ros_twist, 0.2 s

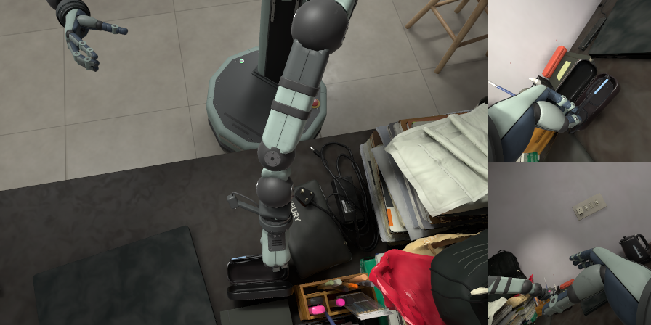R 528 -76 321, -19 98 -5, 93 20 30, 81, tips 13 -10 103, 18 89 104, 3 90 105, -11 90 102. L 647 394 63, -1 2 -100, -79 -62 0, 1, tips 12 -31 105, 18 -45 106, 3 -44 105, -11 -43 102. Camera 782 417 937, -30 -21 -93, -57 82 0

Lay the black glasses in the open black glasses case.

right_twist: {linear: {x: 0.000, y: 0.000, z: 0.000}, angular: {x: 0.00, y: 0.00, z: 0.00}}
right_gripper: {position: 0.081}
right_thumb: {thumb_x: 0.000, thumb_y: 0.000, thumb_z: 0.000}
right_index: {index_x: 0.000, index_y: 0.000, index_z: 0.000}
right_middle: {middle_x: 0.000, middle_y: 0.000, middle_z: 0.000}
right_ring: {ring_x: 0.000, ring_y: 0.000, ring_z: 0.000}
left_twist: {linear: {x: 0.019, y: 0.020, z: -0.001}, angular: {x: -0.03, y: 0.00, z: -0.01}}
left_gripper: {position: 0.000}
left_thumb: {thumb_x: 0.000, thumb_y: 0.000, thumb_z: 0.000}
left_index: {index_x: 0.000, index_y: 0.000, index_z: 0.000}
left_middle: {middle_x: 0.000, middle_y: 0.000, middle_z: 0.000}
left_ring: {ring_x: 0.000, ring_y: 0.000, ring_z: 0.000}
